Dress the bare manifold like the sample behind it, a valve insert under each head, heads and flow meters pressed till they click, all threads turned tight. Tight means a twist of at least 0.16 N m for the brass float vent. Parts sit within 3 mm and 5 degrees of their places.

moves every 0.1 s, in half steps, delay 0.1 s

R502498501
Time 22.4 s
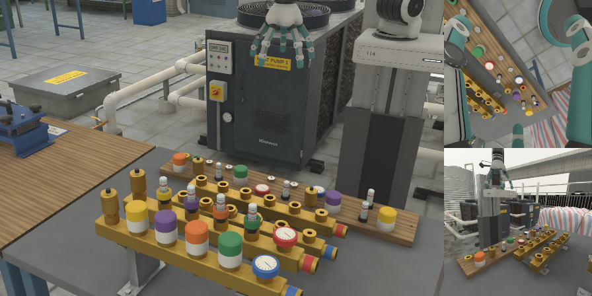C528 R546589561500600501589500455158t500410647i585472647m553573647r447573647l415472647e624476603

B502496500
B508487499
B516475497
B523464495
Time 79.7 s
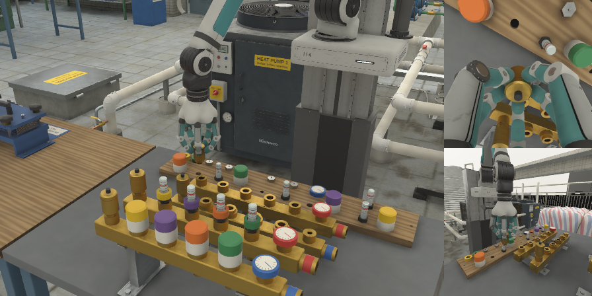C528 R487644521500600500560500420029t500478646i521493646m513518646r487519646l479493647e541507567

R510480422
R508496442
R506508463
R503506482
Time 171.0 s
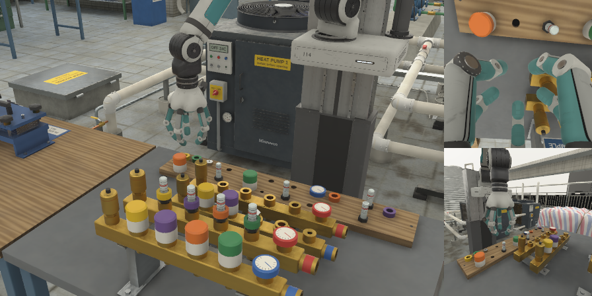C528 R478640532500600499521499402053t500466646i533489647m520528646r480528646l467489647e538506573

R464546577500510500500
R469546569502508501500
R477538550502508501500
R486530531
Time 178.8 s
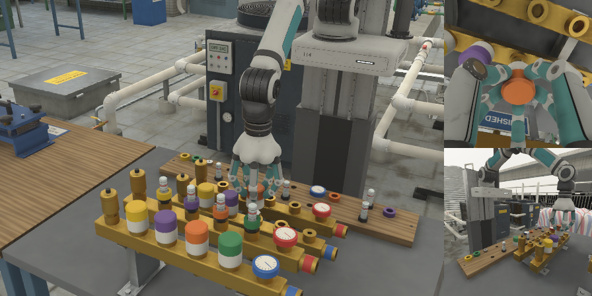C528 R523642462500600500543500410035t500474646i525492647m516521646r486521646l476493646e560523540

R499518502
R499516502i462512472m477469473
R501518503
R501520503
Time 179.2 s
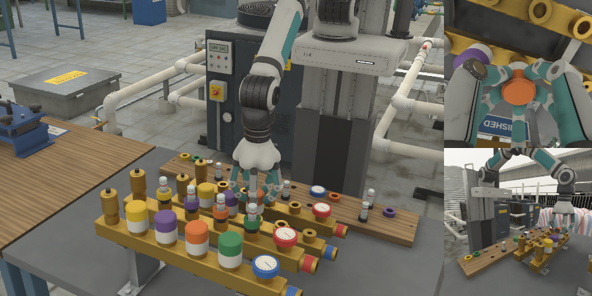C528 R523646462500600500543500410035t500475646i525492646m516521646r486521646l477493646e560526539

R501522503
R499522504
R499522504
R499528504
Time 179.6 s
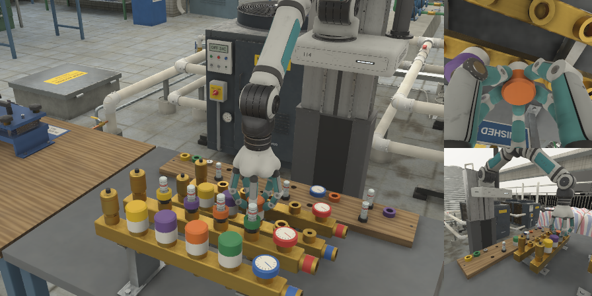C528 R523650462500600499543500410035t500475646i525492646m516521646r486521645l477493646e559528538

R499536504
R500542507
R500538507
R500536507
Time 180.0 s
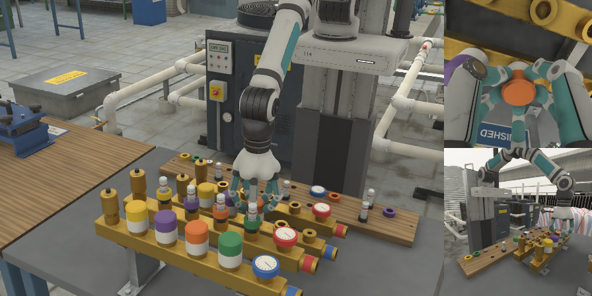C528 R523651462500600499543499410034t500475645i525492646m515521645r486521645l477493646e559530537

R500528507
R500518507
R499508504
R499500504
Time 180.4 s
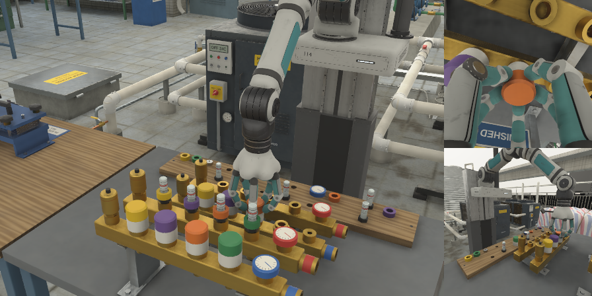C528 R523651462500600500543500410035t500475645i525492646m515521645r486521645l476493646e559530538

R499498504
hold
hold
R499498504500498500500t500514493i479507489m487483489r512483489l521506489
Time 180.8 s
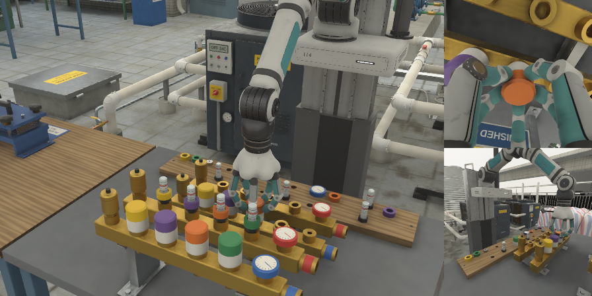C528 R523651462500600500543500410035t500475646i525492646m515521645r486521645l476493646e559529538

Rt500499500i499500500m500499500r500499500l501500500
Ri500499500m501500500r501500500l499500500
Ri500499500r500500499
Rt500500499i500500499m500500499r500500499l500500499
Rt500499499i500500499
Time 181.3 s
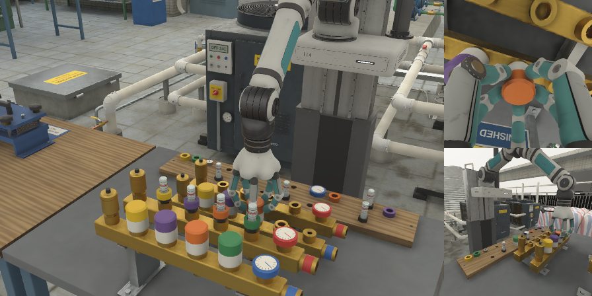C528 R523651462500600500544500410040t500473646i527492646m517523646r484523646l474492646e559529538

Rt500495500i504498500m502503500r498503500l496498500
R498496503t500494500i506497500m503504500r497504500l494497500
R498476503t500496501m504504501r496505501l494497500
R502450504t500498501i502499501m502502501r497502501
R513426506500504500500r499501501l499500501
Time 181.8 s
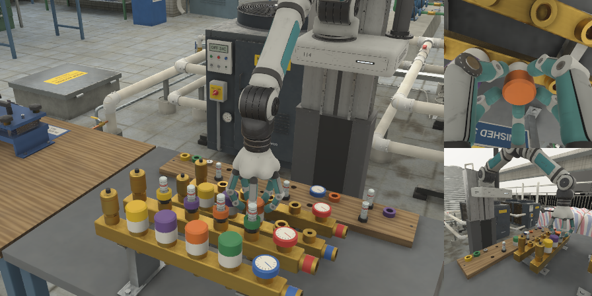C528 R523648462500600500544500410050t500467646i532490646m520527646r481527646l469490646e560526539

R529416511500506500500
R553422515500508500500
R574440523500508500500
R588462527500510500500
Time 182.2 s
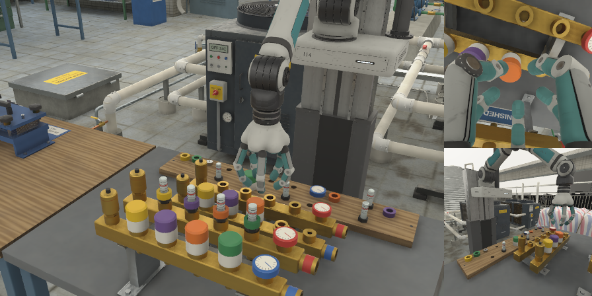C528 R531632465500600500539500408051t500467647i532490647m520527647r480527647l468490647e567511544

R597480529501510498500
R600496528501510498500
R597504529501510498500
R597512529500510500500
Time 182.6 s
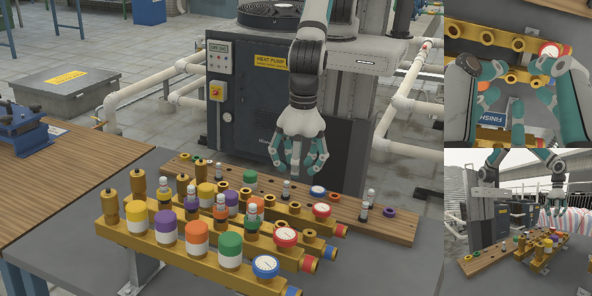C528 R553629470499600500532500405051t500467647i532490647m520527647r480527647l468490647e577502548

R597520529500510500500
R594528529501510498500
R591534527499510497500
R588540527498512499500
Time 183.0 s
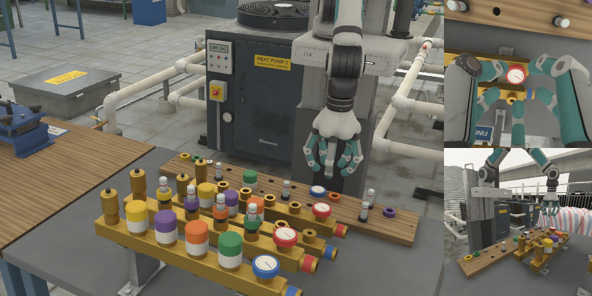C528 R573634476499600500525500403051t500467647i532490647m520527647r480527647l468490647e586500548

R585546528500512500500
R576552524501510498500
R561556518501508498500
R540552513498508499500
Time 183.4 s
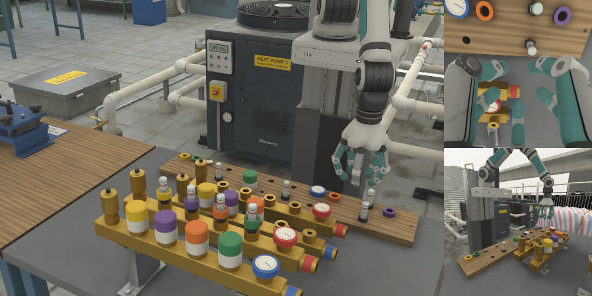C528 R591645480499600500517500401051t500467647i532490647m520527647r480527647l468490647e594504544

R520540509498506499500
R505520506
R501504503
hold
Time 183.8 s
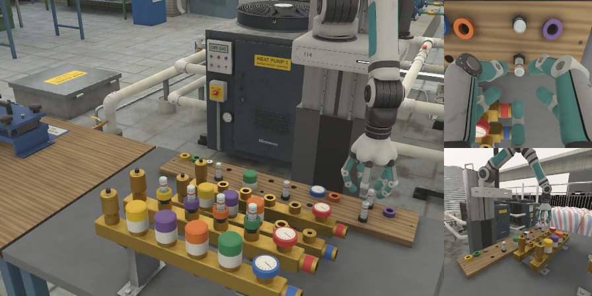C528 R595652482500600500513500401051t500467647i532490647m520527647r480527647l468490647e595507542

hold
R501504503t500504500i495502500m497497500r502496500l504501500
R501508503t500507500i492503500m495494500r504494500l508502500
R499510502t500510500i494502500m494492500r506491500l511503500
R499510502t500505500i493502499m497495499r503495499l506502499
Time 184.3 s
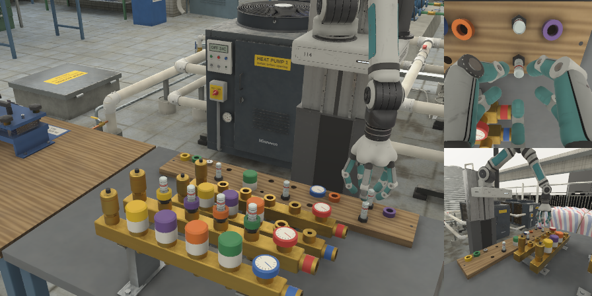C528 R595654482500600500514500401042t500472647i527491647m517524647r483524647l473491647e595508541

R501510503t500505500i495502499m497495499r504495499l505502499
R501510503t500507497i488504495m494491495r506492495l510503495
R501510503t500501500i499500500m499499500r501499500l501500500
R501514503t500502499i497501499m498498499r502498499l503501499
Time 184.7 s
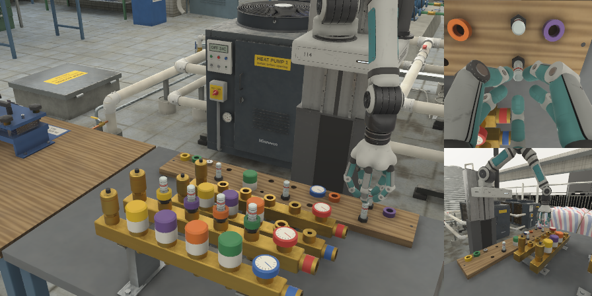C528 R596656481500600500514500401024t500480645i518494645m512516645r488516645l482494645e595510540

R501526503t500510495i487504493m492489493r508489493l513504493
R499538502t500499501i502499501m501502501r499502501l498499501
R499544502t500502499i496501498m498497499r502497499l503501498
R499544502t500494504i509497505m505507505r495507505l491497505
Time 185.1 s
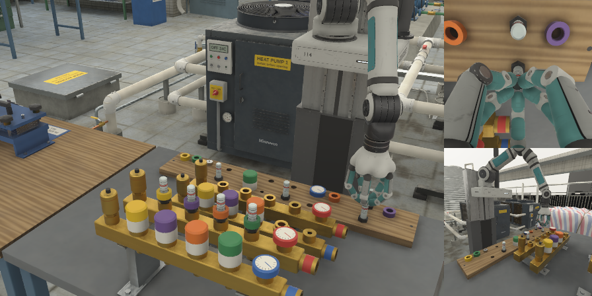C528 R596663481500600500514500401016t500483644i514495643m509512643r491512643l486495643e595515536

R499536502t500497502
R499520502
R499508504
Rt500499500l499500500
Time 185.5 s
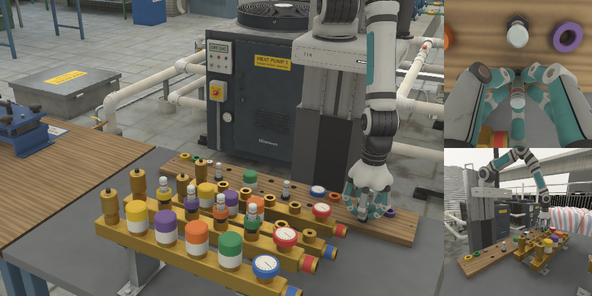C528 R596670481500600500514500401026t500479647i520493647m513517646r488517646l480493647e595519534

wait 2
Rt500502500i498501500m499499500r501499500l502501500
Rt500505500i495502500m497496500r503496500l505502500
Rt500505500
Rt500505500i494502500m497496500r503496500l505502500
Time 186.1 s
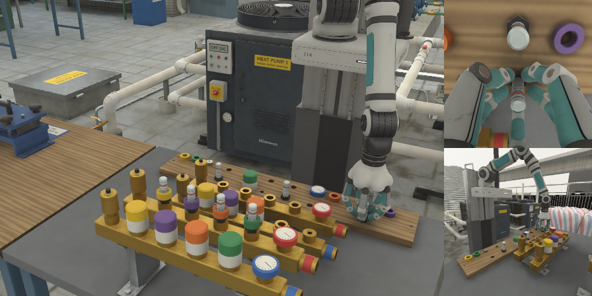C528 R596670481500600500514500401022t500481647i518494647m511516647r489516647l482494647e595519534

Rt500505500i494502500m497496500r503496500l505502500
Rt500505500i494502500m497496500r503496500l505502500
Rt500505500i494502499m497495500r503495500l505502500
Rt500502498i496501497m498498498r502497498l503501498
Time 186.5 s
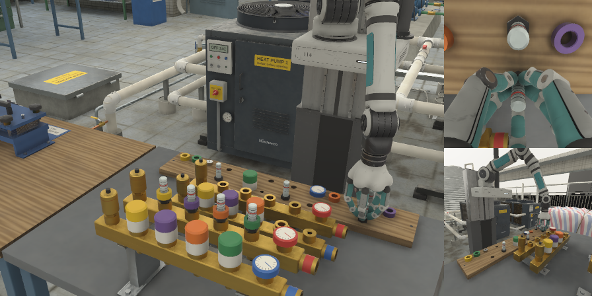C528 R596670481500600500514500401013t500486647i513496648m509512648r491512648l486496648e595519534

Rt500505497i492503495m495494495r505493495l508502495
Rt500508495i487504492m493490492r507490492l512503492
R499494502t500509495i486504492m492489492r508489492l513504492
R501476503
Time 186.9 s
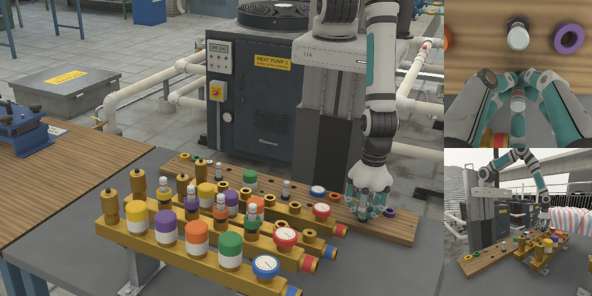C528 R596670481500600500514500401011t500487647i513496647m508511646r492511647l487496647e595519534

R498454503m493490493
R493426503
R483406500
R461402497
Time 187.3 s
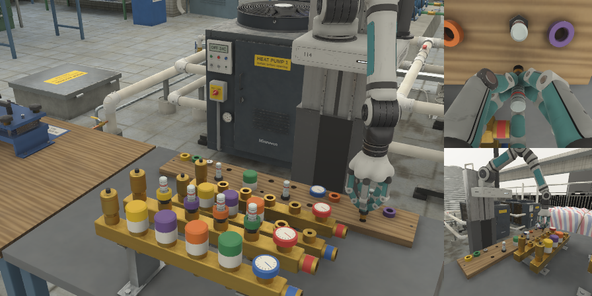C528 R595658481500600500514500401011t500487647i512496647m508511646r492511647l487496647e595509540

R439410494
R418430489
R403450486
R393472486
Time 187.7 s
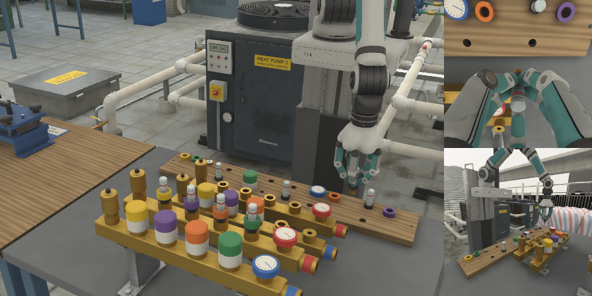C528 R580641479500600500514500401011t500487647i512496647m508511646r492511647l487496647e586501547

R391488485
R394506487
R404516487
R428524491
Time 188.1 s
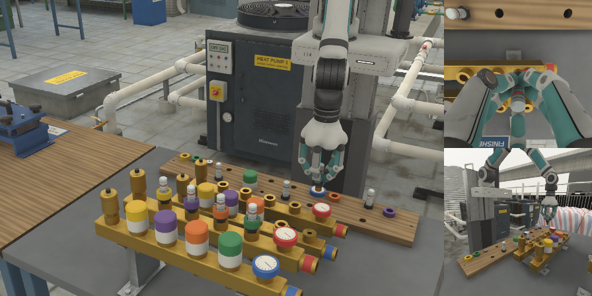C528 R557640475500600500514500401011t500487647i512496647m508511646r492511647l487496647e575506545

R453526494
R478516500
R493504503
hold
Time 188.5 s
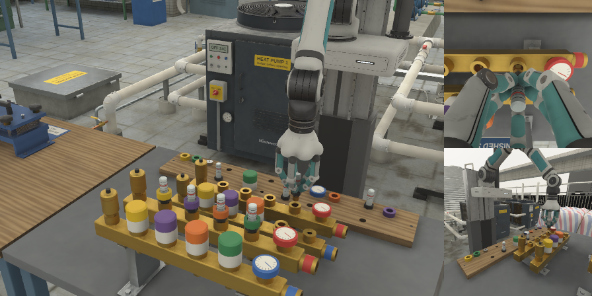C528 R549645474500600500514500401011t500487647i512496647m508511646r492511647l487496647e572510543

hold
R501506503
R501514503
R499516502m492491494
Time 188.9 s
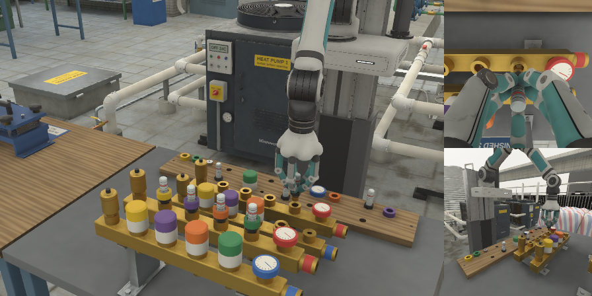C528 R549646474500600500514500401011t500487647i512496647m508511646r492511647l487496647e572511543

R499514502
R499514502
R501516503
R501518503
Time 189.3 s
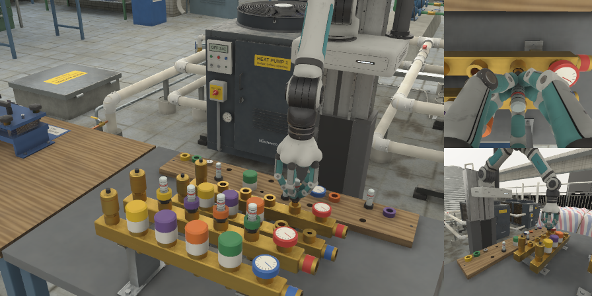C528 R549650474500600500514500401011t500487646i512496647m508511647r492511647l487496647e571514541

R499516502
R498518503
R499522504
R499530504
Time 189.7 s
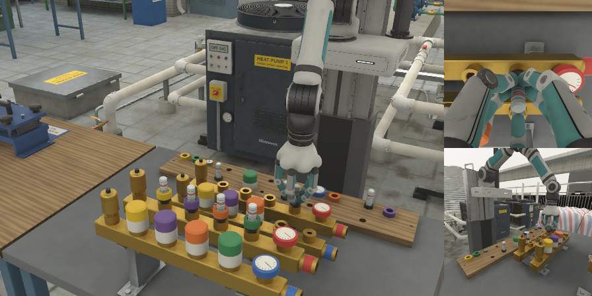C528 R549653474500600500514500401011t500487646i512496647m508511646r492511646l488496646e571515540

R499538504m493490493
R499538504
hold
R499526504
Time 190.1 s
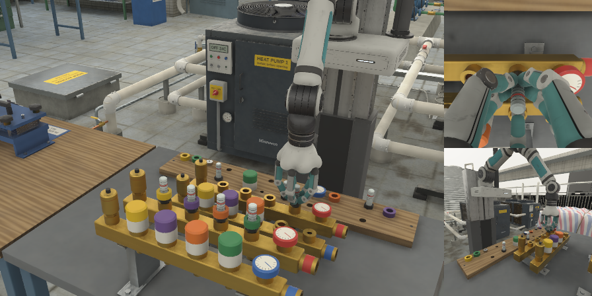C528 R549653474500600499514499401010t500487646i512496646m508510646r492511646l487496646e571516540

R498516503
R498506503
R498496503
R498496503
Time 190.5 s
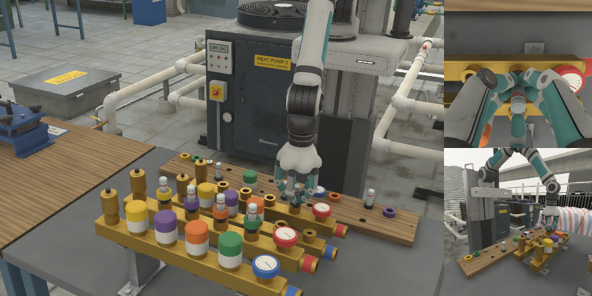C528 R549653474500600500514500401011t500487646i512495647m508510646r492511646l487496646e571516540

hold
hold
R499496504
hold
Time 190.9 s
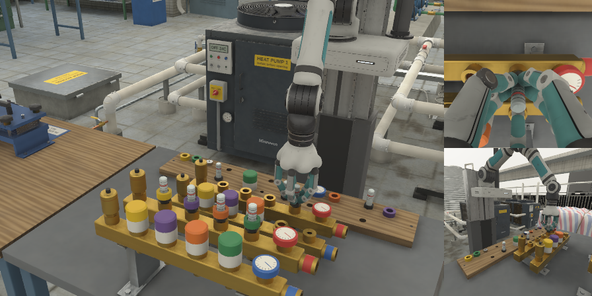C528 R549653474500600500514500401011t500487646i512496647m508511646r492511646l487496646e571515540

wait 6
R499498502t500506497i490503495m495493495r505492495l509503495
Rt500502499i497501499m498498499r502498499l503501499
Rt500499500i501500500m500501500r500501500l499500500
Rr500501500
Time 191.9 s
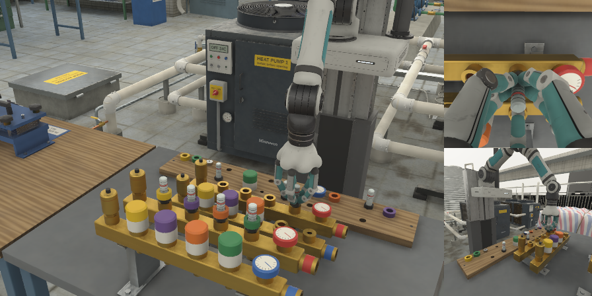C528 R549653474500600500514500401014t500485647i514495648m509512647r491512647l486495647e571515540

Rt500499499i501500499m500501499r499501499l499500499
Rm501501499
R498498503t500497500i503499500m502503500r498503500l497499500
R498494503t500494500i508498499m504505500r496505500l494498500
R499474502r497504500
R501450503i504499500m502503500
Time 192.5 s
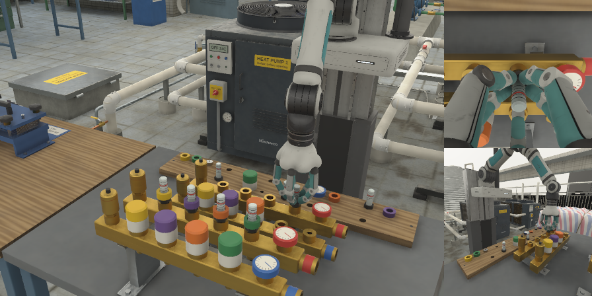C528 R549652474500600500514500401022t500481646i518494646m512515646r489516646l482494646e571514541

R501424506500498500500
R499410512500496500500
R498410530500492500500
R498428555500490500500r500500501
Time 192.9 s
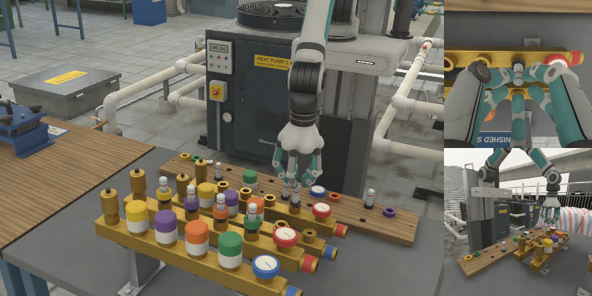C528 R549636475500600500516500401027t500479646i521493647m513517646r488517646l480493646e574502549

R498472577500490500500
R499518589500490500500
R499550589501488498500
R498564579501488498500
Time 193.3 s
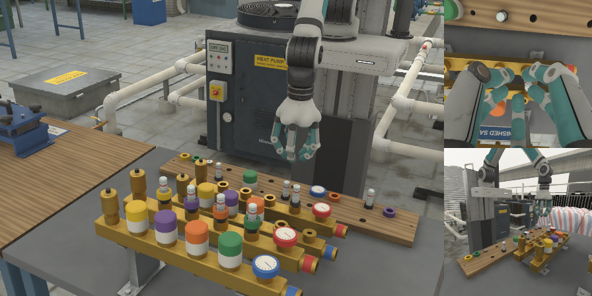C528 R549633491500600499524499403027t500479646i521493647m513517646r488517647l480493646e573495557

R498570569502490501500
R498568559502490501500
R499556543500492500500
R499540526500494500500
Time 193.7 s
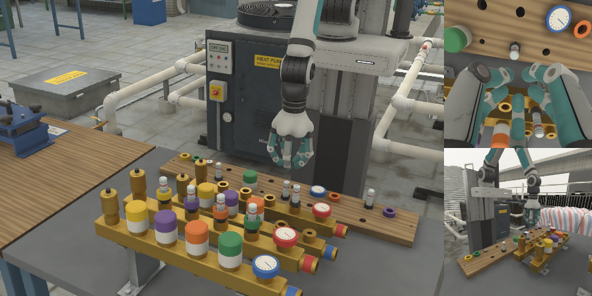C528 R548648505500600500531500405027t500479646i521493647m513517646r488517647l480493646e570499554

R499520512
hold
R501500503
hold
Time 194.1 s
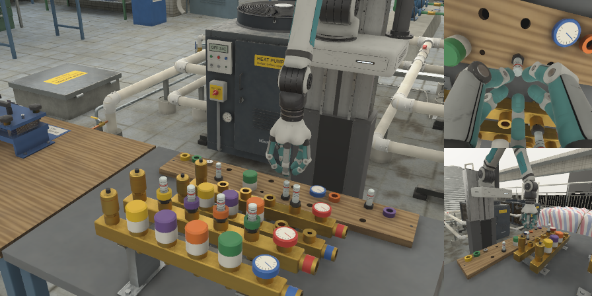C528 R548652507500600500533500406027t500479646i521493647m513517646r488517647l480493646e569500553

R499502502
R498520503
R498538503
R498548503
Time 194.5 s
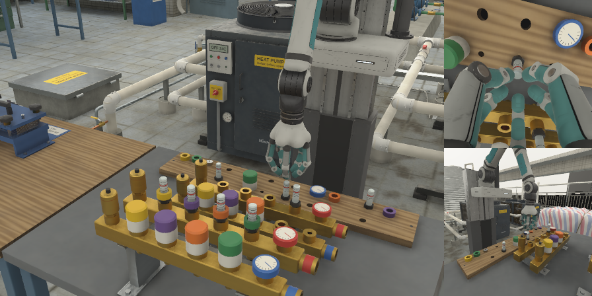C528 R548657507500600501533501406027t500479646i521493647m513517646r488517647l480493646e568503551

R499546502
R499546504
R499544502
R499534502
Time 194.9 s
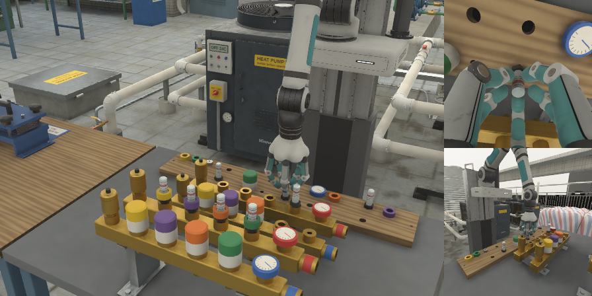C528 R548667507500600501533500406027t500479646i521493647m513517646r488517647l480493646e565511545

R501520503
R501508503
hold
hold
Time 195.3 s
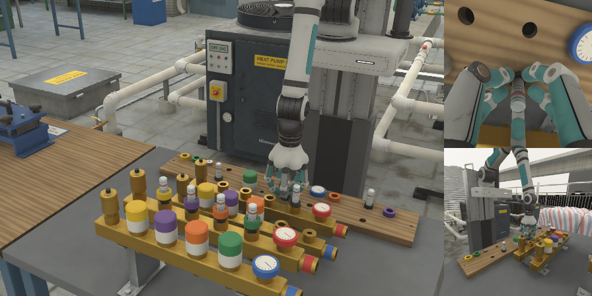C528 R548670507500600500533500406027t500479646i521493647m513517646r488517647l480493646e565513544

hold
Rt500503501i496501500m498498501r502496500l502501501
Rt500504501i495501500m498497501r503495500l504501501
Rt500505500i495502500m497497500r503495499
Rt500506500i495502500m496495500r504495500l506502500
Rt500506500i495502500m497495500r504495500l506502500
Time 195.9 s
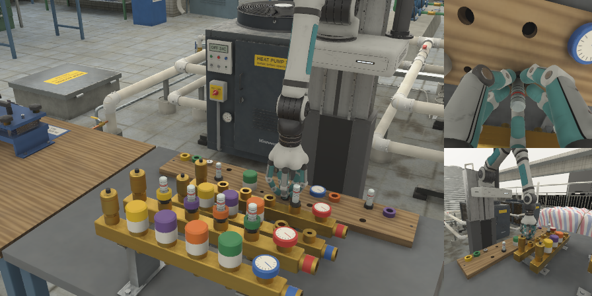C528 R548670507500600500533500406018t500483647i516495647m511515647r490513647l483494647e565513544

Rt500505500i494502500m497495500l506502500
Rt500500499i498500499m496495499r501499499l506502499
Rt500504498i496501498m497497498r503495497l504502498
Rt500508496i491503495m495493495r506491494l508503495
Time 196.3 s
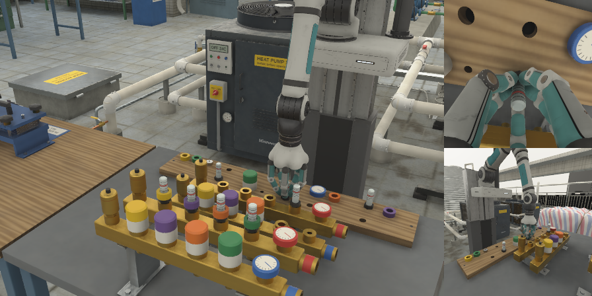C528 R548670507500600500533500406013t500485647i514495648m508512648r492511648l487495648e565513544

Rt500511494i487504492m493490492r509488492l512504492
R498488503t500511494i486505491m492489491r509487491l513504491
R499470502i486504492m492489492l513504492
R496446502
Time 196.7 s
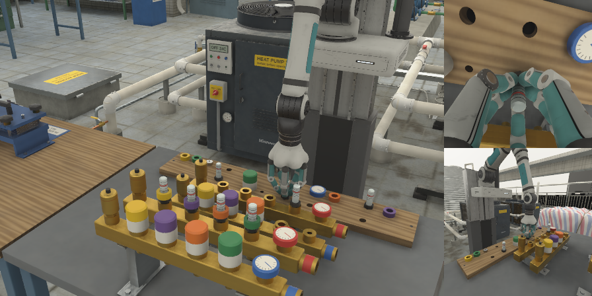C528 R548667507500600500533500406011t500487647i513496647m508511647r492511647l488496647e565511545

R490424500r509488492
R472414498
R450414492
R428428489
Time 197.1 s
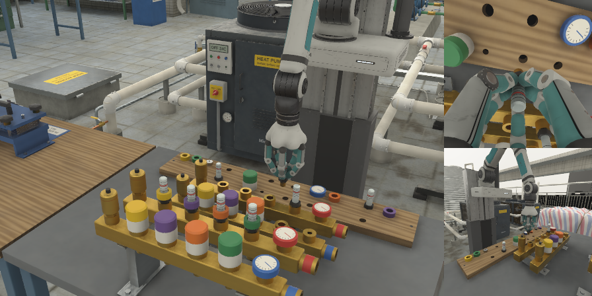C528 R542650506500600500533500406011t500487647i513496647m508511647r492511647l488496647e566501554

R413444486
R404462484
R399476481
R400490482
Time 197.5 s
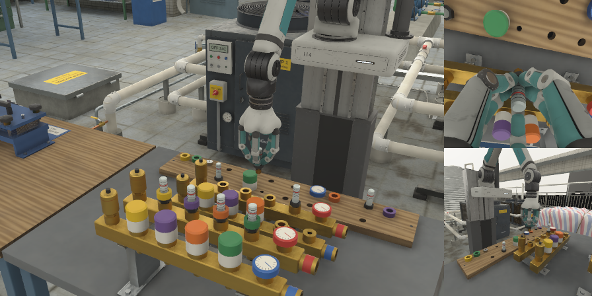C528 R522642502500600500533500406011t500487647i513496647m508511647r492511647l488496647e559501557

R405500483
R421510487499500502500
R445518491
R471516497
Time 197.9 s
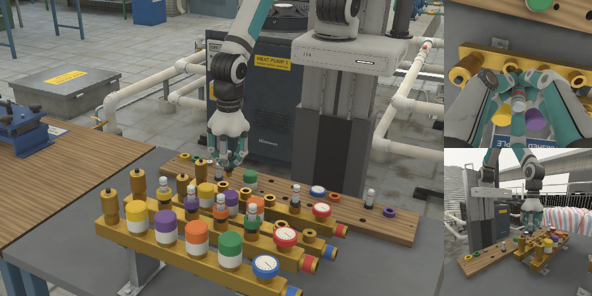C528 R505644499500600500533500406011t500487647i513496647m508511647r492511647l488496647e550509556

R490508500
hold
hold
hold
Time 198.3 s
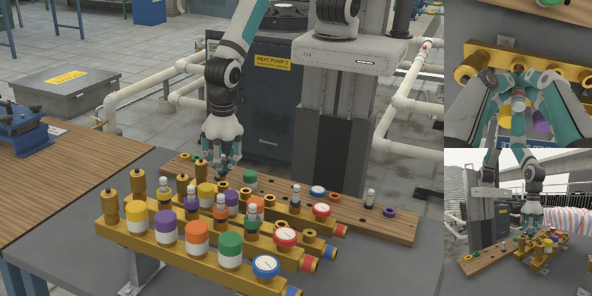C528 R504645498500600500533500406011t500487647i513496647m508511647r492511647l488496647e550510555

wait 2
R502498501
hold
R502498501
hold
Rm493489493l512504493
R501500503
R501508503
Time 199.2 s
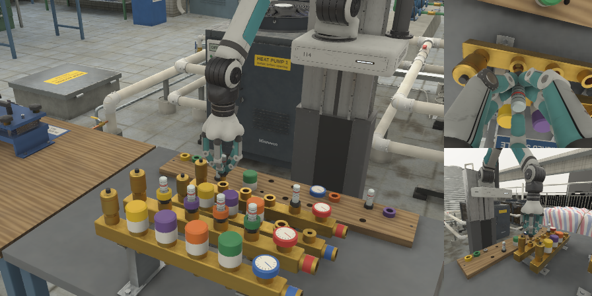C528 R504645498500600500533500406011t500487647i513496647m508511647r492511647l488496647e550511555

R499514502
R499516502
R501514503
R501514503
